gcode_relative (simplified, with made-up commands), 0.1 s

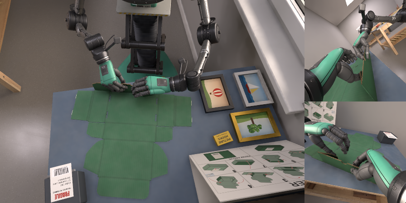R 493 -43 876, 7 50 -86, 99 6 12, 0, tips 18 38 122, 21 49 124, 8 49 124, -12 48 121, -27 49 110. L 516 36 900, 7 -62 -78, -9 78 -62, 49, tips 15 -15 124, 21 -79 125, 4 -79 125, -12 -80 122, -28 -81 109. Base. Camera 881 113 1626, -40 -3 -92, -8 100 0

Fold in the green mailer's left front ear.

T2 G91 G1 X7.9 Y8.8 Z11.2 A0.2 B0.3 C1.9 S27.6
T2 M100 (thumb) -0.4 -3.0 0.0
T2 M100 (index) 0.0 4.0 0.0
T2 M100 (middle) 0.0 4.0 0.0
T2 M100 (ring) 0.0 3.6 0.0
T2 M100 (little) 0.0 3.6 0.0
